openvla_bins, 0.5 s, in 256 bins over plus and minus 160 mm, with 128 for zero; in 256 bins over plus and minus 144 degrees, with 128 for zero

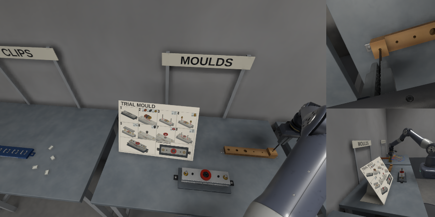R 600 169 781, 1 68 73, -100 -6 7, 4. Base. Camera 796, 0 -72 -69

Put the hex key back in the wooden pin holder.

129 137 138 127 128 128 1 128 128 128
